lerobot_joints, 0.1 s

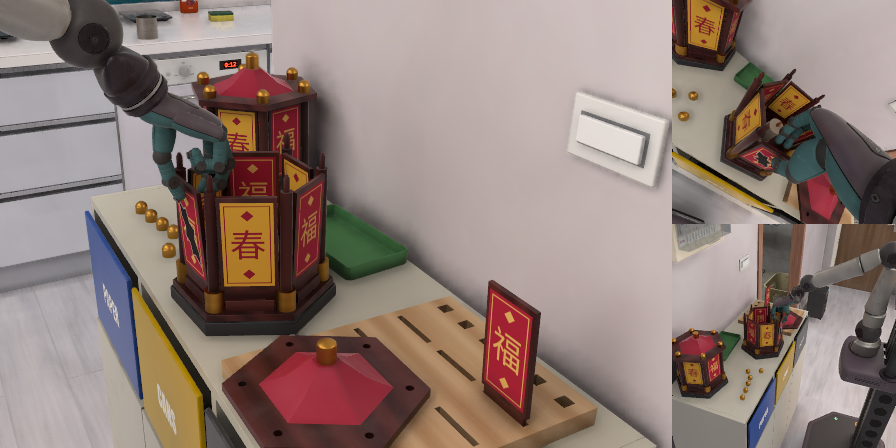R joints 47 -1 47 120 4 23 -4, 474 22 1084, 0 0 -100, 100 2 0, 21, tips 15 28 124, 24 64 125, 6 64 126, -10 40 66, -21 39 60. Torso joints 699. Base. Camera 155 -830 1450, 48 77 -42, 85 -52 2
{"j1.pos": 46.7, "j2.pos": -1.1, "j3.pos": 46.9, "j4.pos": 120.5, "j5.pos": 3.6, "j6.pos": 23.0, "j7.pos": -3.7, "grip.pos": 21, "thumb_x.pos": 15.3, "thumb_y.pos": 28.5, "thumb_z.pos": 124.2, "index_x.pos": 23.6, "index_y.pos": 63.5, "index_z.pos": 125.1, "middle_x.pos": 6.0, "middle_y.pos": 64.5, "middle_z.pos": 125.5, "ring_x.pos": -9.7, "ring_y.pos": 40.2, "ring_z.pos": 66.2, "little_x.pos": -21.4, "little_y.pos": 38.9, "little_z.pos": 59.6, "t1.pos": 699.3, "forward.pos": 0.0, "left.pos": 0.0, "turn_left.pos": 0.0}

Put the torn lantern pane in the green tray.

{"j1.pos": 46.6, "j2.pos": -0.3, "j3.pos": 47.2, "j4.pos": 120.1, "j5.pos": 1.9, "j6.pos": 22.9, "j7.pos": -2.2, "grip.pos": 16, "thumb_x.pos": 15.3, "thumb_y.pos": 32.4, "thumb_z.pos": 123.7, "index_x.pos": 23.2, "index_y.pos": 63.1, "index_z.pos": 125.1, "middle_x.pos": 6.0, "middle_y.pos": 62.8, "middle_z.pos": 125.0, "ring_x.pos": -9.7, "ring_y.pos": 40.3, "ring_z.pos": 66.3, "little_x.pos": -21.2, "little_y.pos": 39.1, "little_z.pos": 59.0, "t1.pos": 699.3, "forward.pos": 0.0, "left.pos": 0.0, "turn_left.pos": 0.0}
